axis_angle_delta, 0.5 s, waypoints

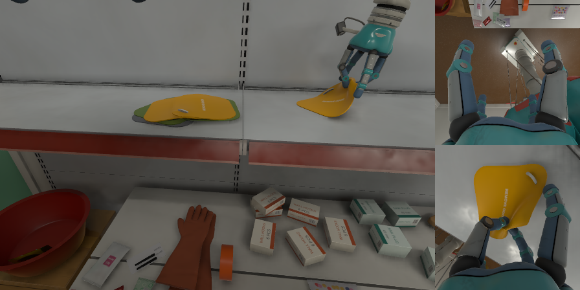R 350 -635 1041, 17 12 -98, -80 -57 -20, 0, tips 0 -5 122, 75 0 122, 0 8 118, -75 0 122. L 348 -68 1201, 0 0 -100, 0 -100 0, 126, tips 0 73 123, 73 0 123, 0 -73 123, -73 0 123. Camera 146 -58 1179, 67 -55 -50, -63 -77 0

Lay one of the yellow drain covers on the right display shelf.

right position: -2.4 -1.6 -2.8; rotation: -0.62 0.76 -0.21 0.8; thumb: 0.0 1.3 -0.9; index: 0.0 0.0 0.0; middle: 0.0 -1.2 -0.7; ring: 0.0 0.0 0.0
left position: 0.0 0.0 0.0
